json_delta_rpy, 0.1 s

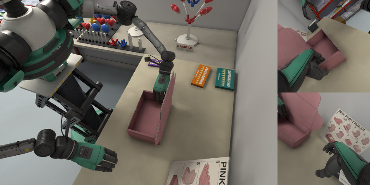R 412 -275 152, 0 13 -99, 99 15 2, 73, tips 15 3 124, 21 91 125, 4 91 125, -13 91 122, -28 93 108. L 502 117 47, -1 -6 -100, 0 100 -6, 15, tips 15 -31 124, 20 -61 125, 4 -61 124, -13 -62 121, -28 -62 109. Base. Camera 670 -374 773, -30 53 -79, 92 37 -11

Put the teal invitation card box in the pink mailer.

{"left": {"grip": 0.45, "thumb": {"thumb_x": 0.0, "thumb_y": 5.5, "thumb_z": 0.0}, "index": {"index_x": 0.0, "index_y": -6.0, "index_z": 0.0}, "middle": {"middle_x": 0.0, "middle_y": -4.8, "middle_z": 0.1}, "ring": {"ring_x": 0.0, "ring_y": -6.3, "ring_z": 0.5}, "little": {"little_x": -0.4, "little_y": -5.5, "little_z": 0.5}}}
